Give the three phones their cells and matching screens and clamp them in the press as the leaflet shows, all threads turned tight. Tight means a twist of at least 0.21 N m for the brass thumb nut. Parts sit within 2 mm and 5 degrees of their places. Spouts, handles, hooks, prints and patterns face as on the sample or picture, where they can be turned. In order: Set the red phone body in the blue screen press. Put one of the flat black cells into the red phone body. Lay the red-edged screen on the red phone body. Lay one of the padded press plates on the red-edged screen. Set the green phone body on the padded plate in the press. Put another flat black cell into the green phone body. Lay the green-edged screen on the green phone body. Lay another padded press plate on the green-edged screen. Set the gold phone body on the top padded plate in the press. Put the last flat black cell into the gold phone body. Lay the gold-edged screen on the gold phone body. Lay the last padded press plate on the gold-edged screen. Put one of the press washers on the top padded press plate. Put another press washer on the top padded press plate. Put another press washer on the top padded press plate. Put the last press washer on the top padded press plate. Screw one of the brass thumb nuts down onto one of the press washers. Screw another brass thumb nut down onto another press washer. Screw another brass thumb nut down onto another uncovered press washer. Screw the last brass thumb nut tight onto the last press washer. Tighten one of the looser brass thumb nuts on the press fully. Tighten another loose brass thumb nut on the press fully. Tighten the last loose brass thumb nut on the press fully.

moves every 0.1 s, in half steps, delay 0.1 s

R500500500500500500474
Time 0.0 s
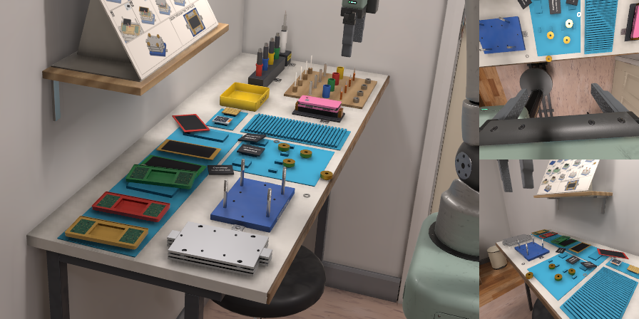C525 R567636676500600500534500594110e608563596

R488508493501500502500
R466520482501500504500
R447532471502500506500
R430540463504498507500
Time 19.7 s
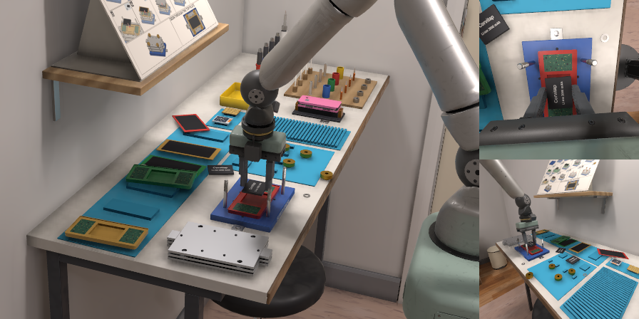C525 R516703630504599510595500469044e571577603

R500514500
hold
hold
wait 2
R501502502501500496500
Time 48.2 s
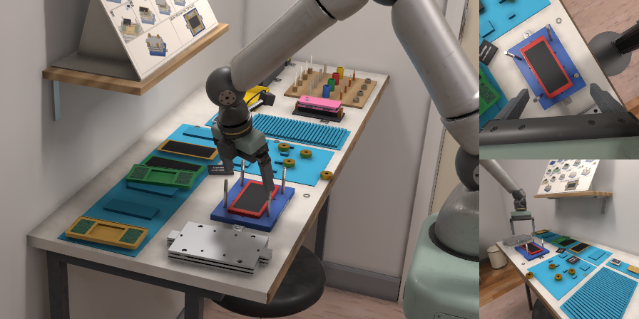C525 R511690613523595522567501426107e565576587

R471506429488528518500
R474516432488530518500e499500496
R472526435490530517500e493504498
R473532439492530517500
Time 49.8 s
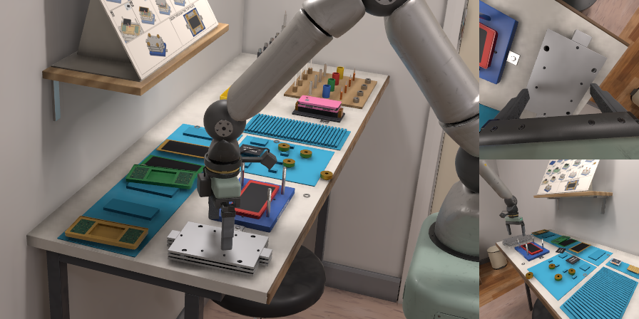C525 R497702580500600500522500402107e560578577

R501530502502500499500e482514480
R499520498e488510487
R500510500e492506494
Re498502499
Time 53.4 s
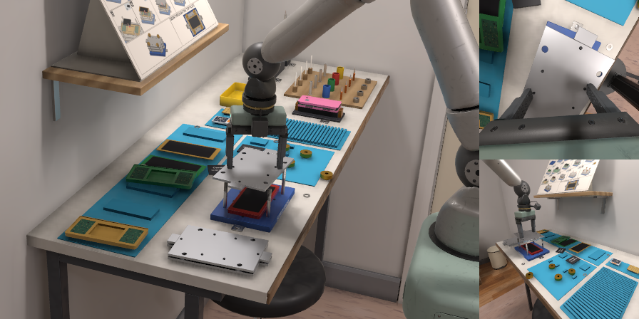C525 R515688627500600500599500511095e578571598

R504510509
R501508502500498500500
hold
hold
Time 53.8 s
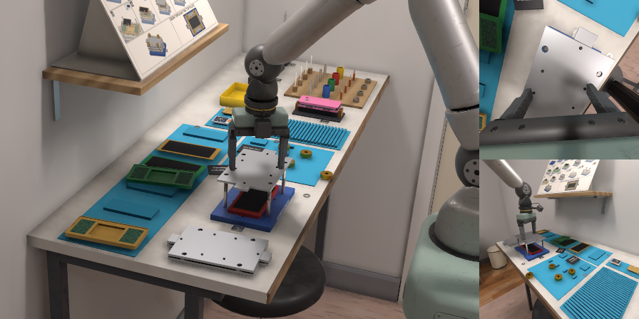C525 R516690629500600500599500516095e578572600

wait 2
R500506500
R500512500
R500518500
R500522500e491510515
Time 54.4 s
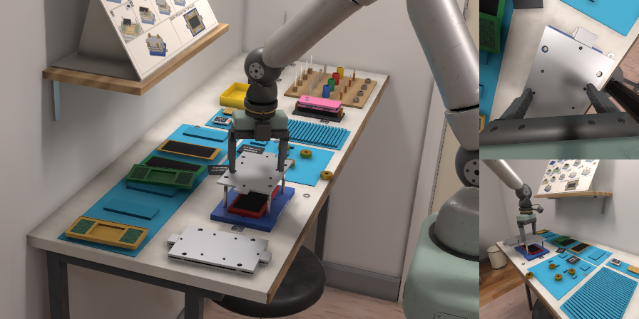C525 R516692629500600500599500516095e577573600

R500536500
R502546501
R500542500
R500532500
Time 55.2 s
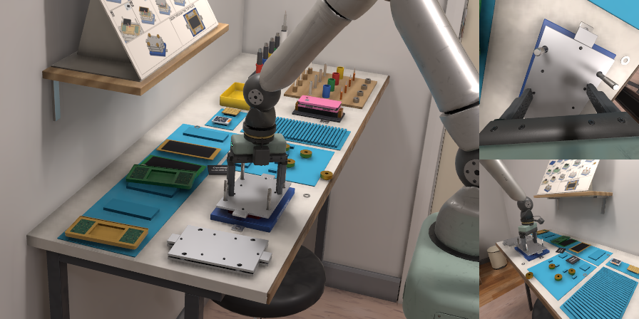C525 R516706629500600500599500516095e570579606

hold
R500500500500500500510
R500500500500500500507
R502498499500498500500
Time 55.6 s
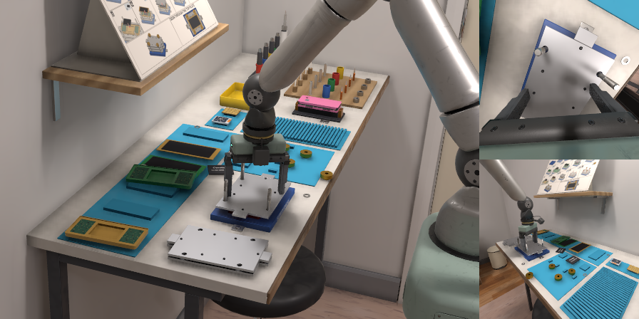C525 R516706629500600500599500516105e570579605

R502482499500490500500
R500462500500480500500
R500444500500472500500
R498436501500468500500
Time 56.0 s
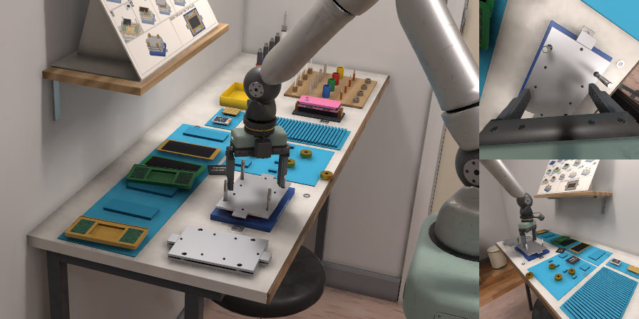C525 R516700629500600500596500527102e573577605

R489440505502466501500
R478452512504464501500
R462470520507466502500
R449488526510466506500
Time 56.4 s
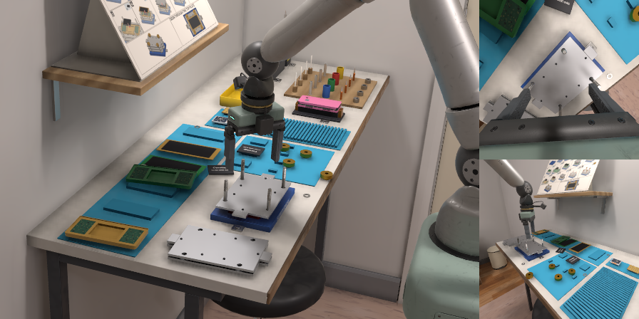C525 R512688631499600502586500551102e579573602

R441500528512466507500
R438504531513468509500
R438512533511468510500
R442518532511466510500
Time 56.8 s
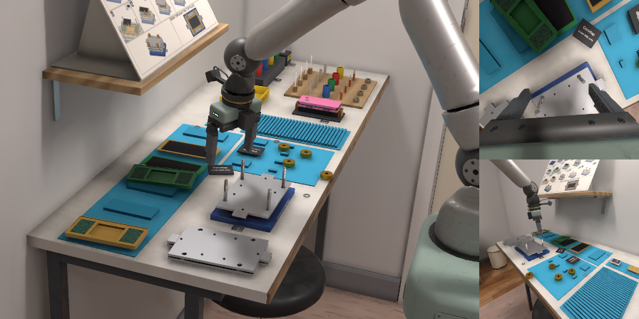C525 R499688638492599510570499571102e574576605

R442524530509466512500
R441526526509468512500e478534535
R441528528509468512500
R441528526507468513500
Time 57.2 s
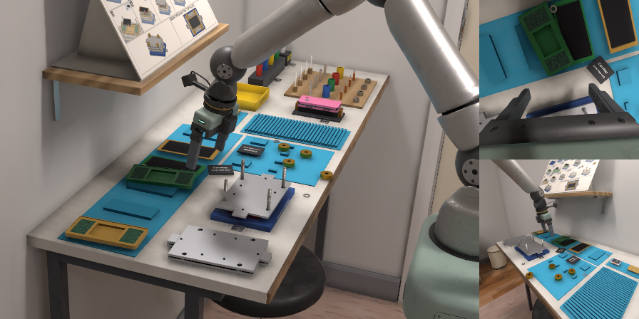C525 R486693644481597513550498587102e568583612

R443528526506468513500
R445526525506468513500
R454522522505474511500
R463516516504480509500
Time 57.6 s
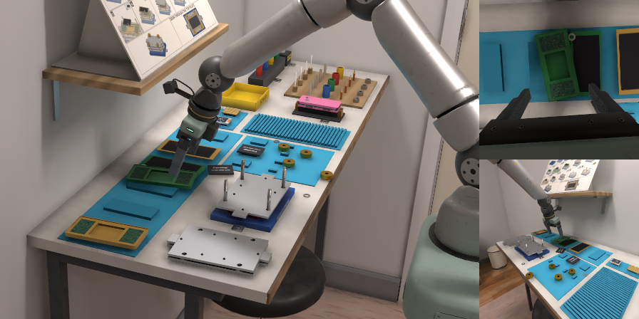C525 R474699650469594512528497596102e564592620

R474510511502484508500
R483508507501490504500
R491504504501496502500
R498502501
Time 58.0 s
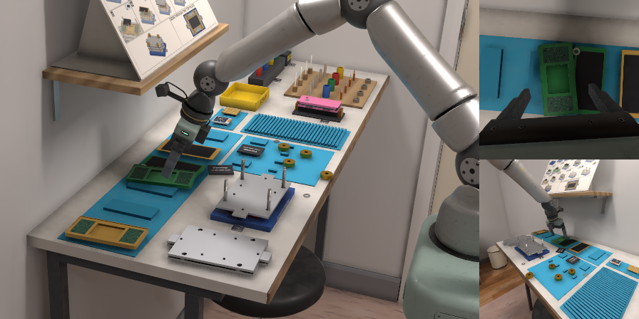C525 R469702652464593510518497598102e563598625

hold
hold
hold
R486512502500500500482
R472522503
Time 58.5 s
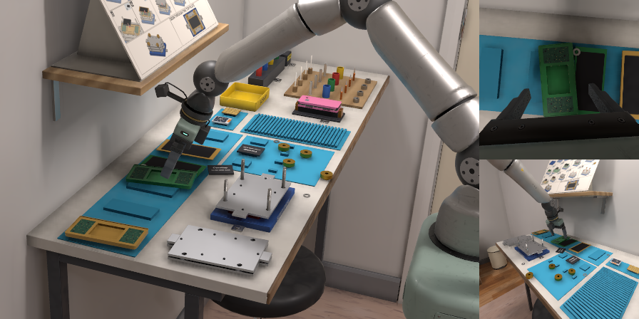C525 R469702652464593509518497598102e563598626

R470526504
R478522504
R486520502
R492516500
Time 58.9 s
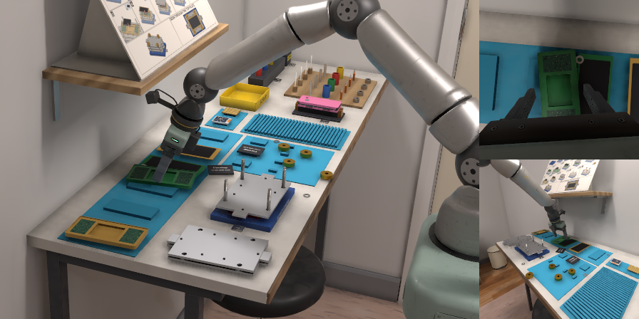C525 R463707653464593509518497598084e558604626

R496508501
R498502501
hold
hold
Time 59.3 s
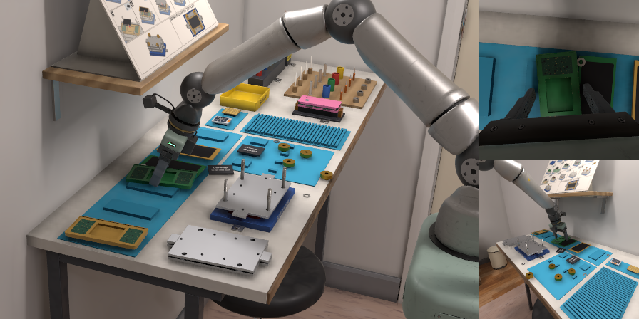C525 R462709653464593509518497598084e557606627

hold
R500500500500500500481
hold
hold
hold
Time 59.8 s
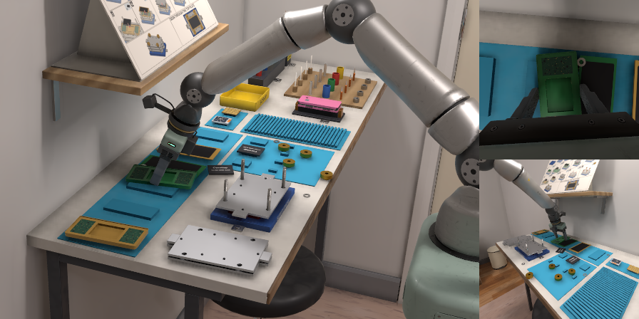C525 R462709653464593509518497598072e556606627

R500500500500500500493
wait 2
R504486499500492500500
R511474495500482500500
R524464489501472502500
R535462483501466502500
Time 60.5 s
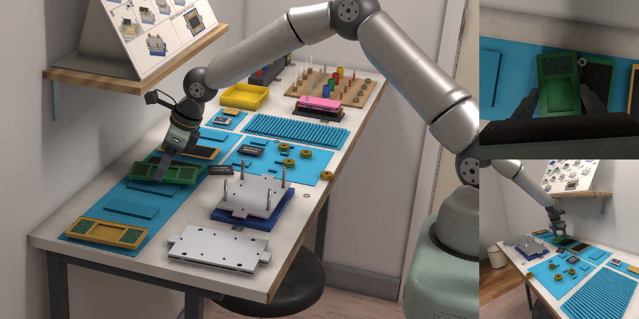C525 R464705652463593506508497600072e559604628

R540460481500464500500
R542462480498464499500
R542462479498464499500
R542462479498464501500
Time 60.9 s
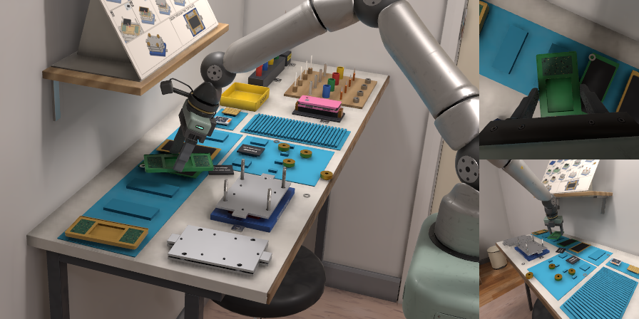C525 R473697648463593496481497598072e571599633

R542462479500464500500
R542462480499464498500
R544468478498464499500e547496521
R545476476498466499500e545498521
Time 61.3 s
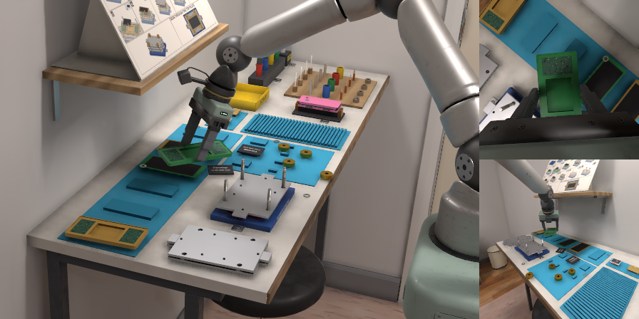C525 R482688643466593486454497589072e582595637

R550486477498466499500
R553494474500464500500
R555498475500464500500
R555498473498464499500
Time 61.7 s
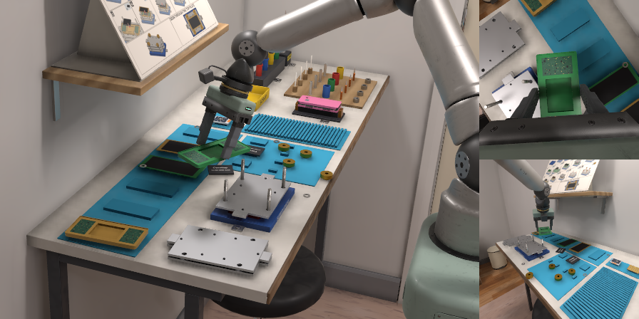C525 R493686638471593476432498573072e591595641

R555500473498464499500
R555502475499464498500
R557500474499466498500
R555506475499466498500
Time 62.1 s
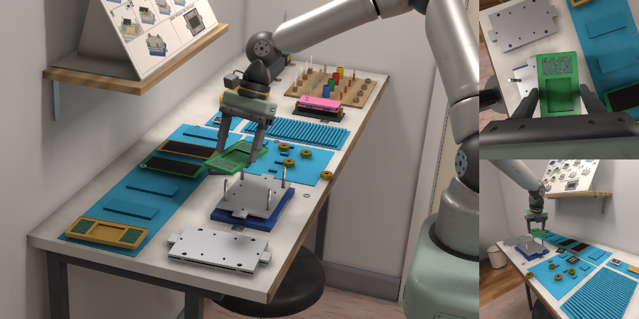C525 R506686632480593469415499552072e599594644

R546530479499470498500
R535554484499478498500
R519562493499488498500
R506556498
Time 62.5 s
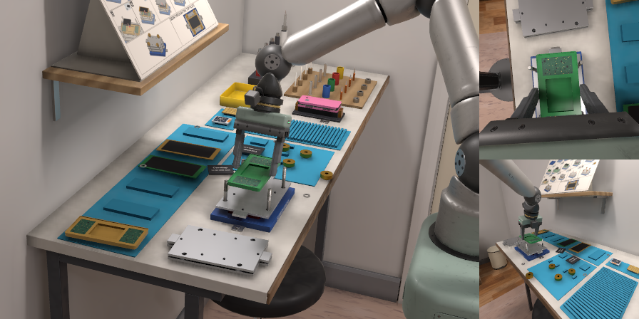C525 R515694628488593465406500534072e603597646

R500542500e492526517
R500526500e497518511
R500512500e499506504
hold
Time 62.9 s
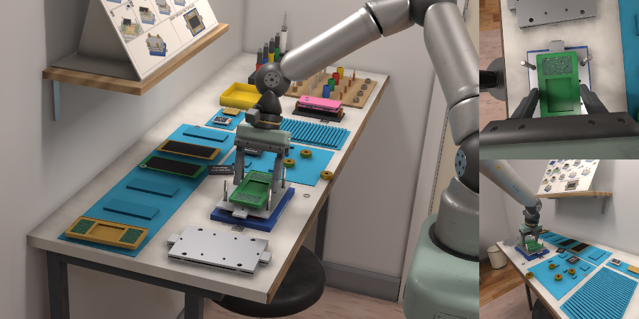C525 R515702627488593465406500534072e601602650

hold
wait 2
R501504502
R501508502498500501500
R500510500
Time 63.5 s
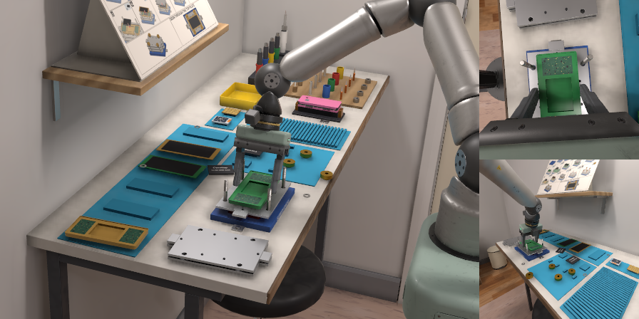C525 R515702628488593465406500534072e601603650

R500508500
R500504500
hold
hold
R500502500500500500510
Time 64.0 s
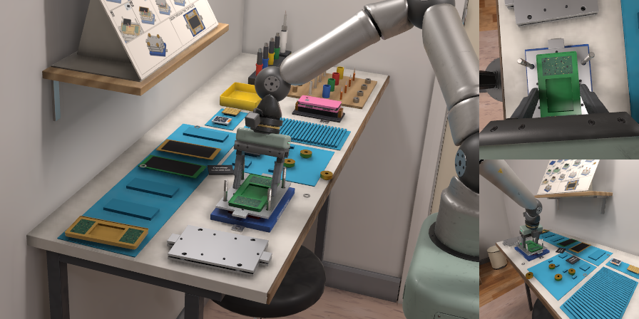C525 R515704628487593465406500533072e601604651

R500502500500500500508
hold
hold
R500484500
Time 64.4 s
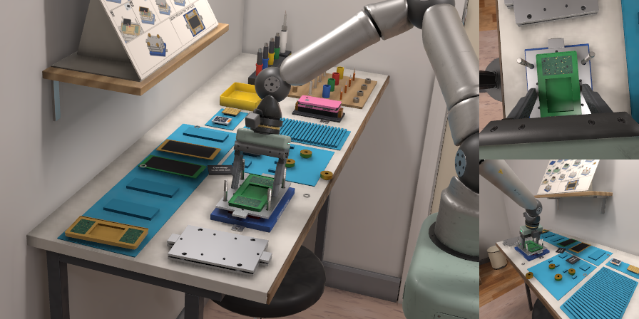C525 R515704628487593465406500533080e601604651

R500454500
R500434508502508499500
R501428520505518497500
R504442532509526494500
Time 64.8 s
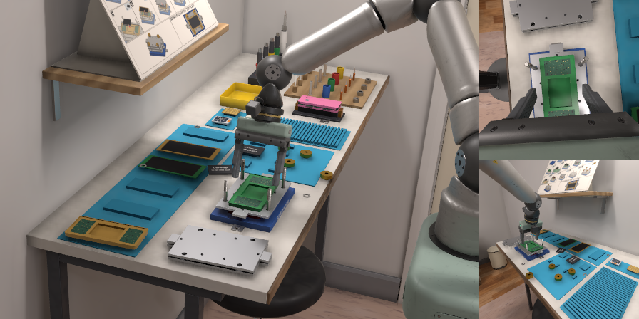C525 R515696628487593465407500536080e603599648

R503468536508532492500
R504486540508536490500
R504490540508536490500
R504490538508536490500
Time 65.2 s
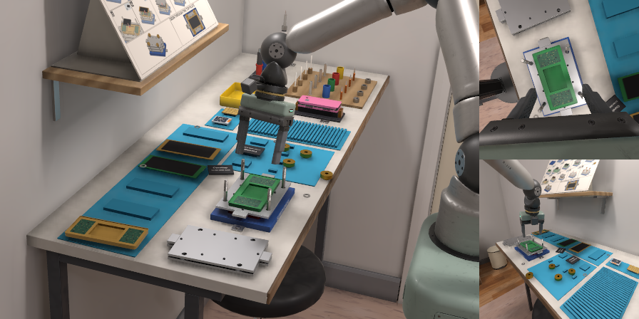C525 R516687636485596474418503557080e605590641

R506494540505536488500
R506504540505536488500
R506516540505536488500
R506524540505536488500
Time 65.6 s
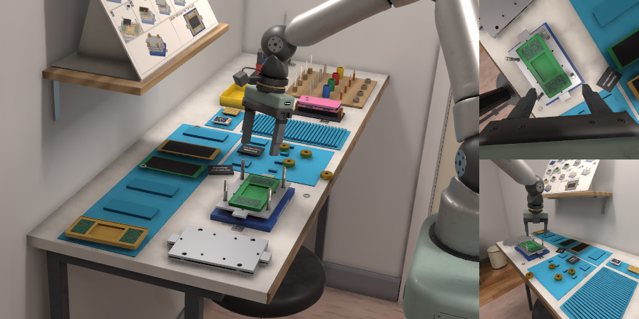C525 R518686645488598483437506577080e602586636

R508532537503534487500
R507536535501534487500
R506536538501536487500e476520512
R498534540501536487500e471526516
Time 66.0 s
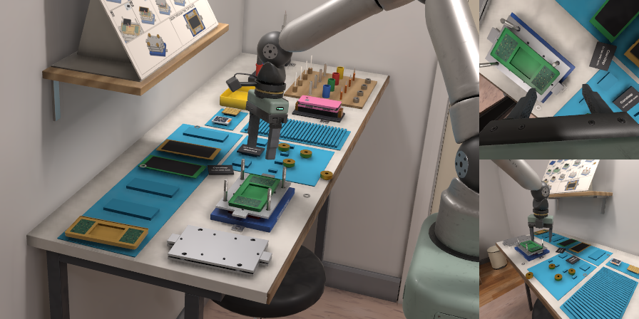C525 R519693653493599487461509592080e596588636

R484536541501534487500
R458532544499526490500
R426520542501514496500
R414514535501506498500
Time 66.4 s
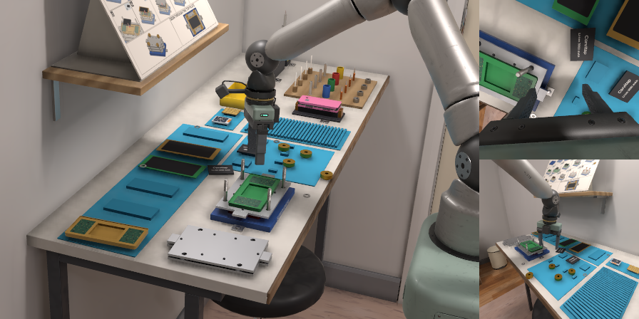C525 R515700663499599488485512598080e588596641

R422512527
R445514521
R468516511
R485514504
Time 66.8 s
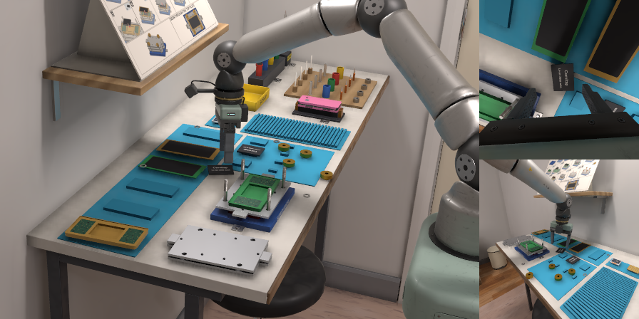C525 R499703669500599488488512599080e574608643

hold
hold
R500500500
hold
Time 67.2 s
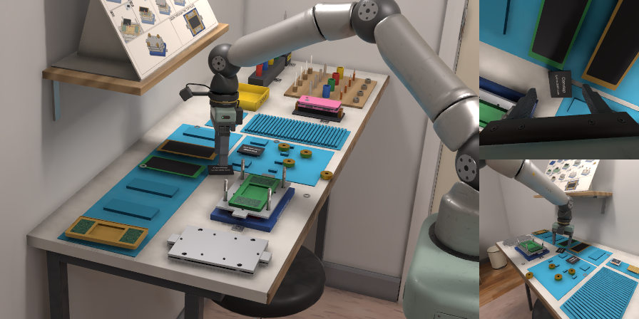C525 R497705670500599488488511599080e572610643

hold
hold
R500508500506500500477
R500518500513500501500
R499522498515502502500
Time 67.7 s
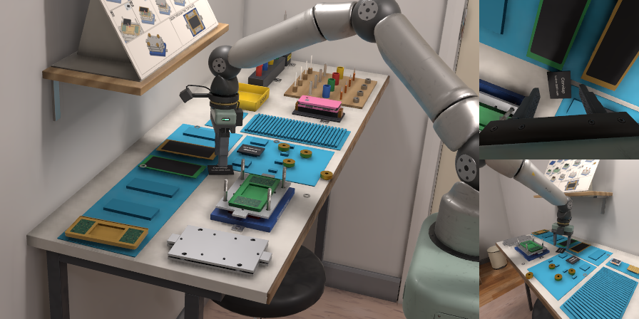C525 R497707670500600492488508599057e572609643

R500522500513502501500
R502520501506500500500
R500516500502500501500e502508506
R500510500
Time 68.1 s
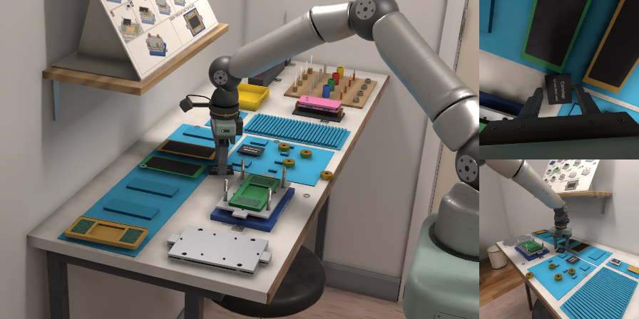C525 R497712670499600499489501599057e571608641

hold
hold
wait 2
R500500500500500500482
hold
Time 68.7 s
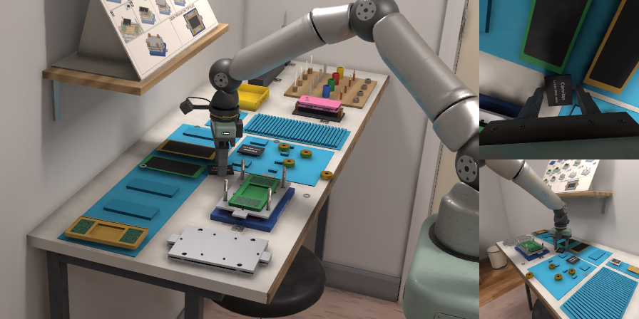C525 R497712670498600499489501599057e571609641

hold
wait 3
R508484498500492500500
R515464494500482500500
R528450488500474500500
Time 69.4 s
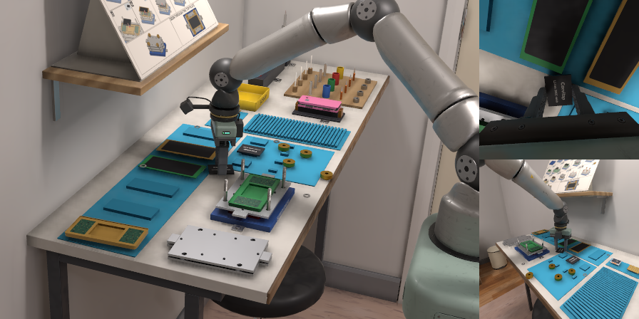C525 R497711669498600499487501599044e572608641

R537444482499468498500
R533438475499466498500
R522436467500464500500
R518448458500464500500
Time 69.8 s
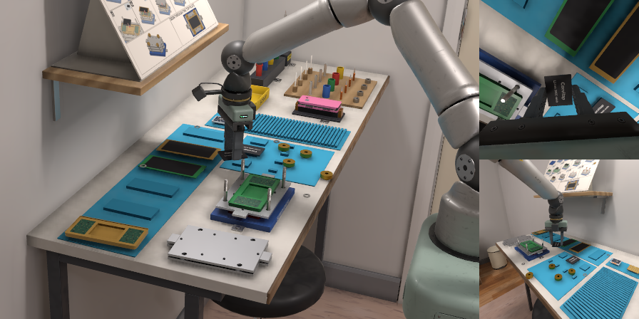C525 R504699666499600499464500593044e580598639

R517462448500466500500
R519480437499466498500
R523492430499466498500e523474484
R522498426500466500500
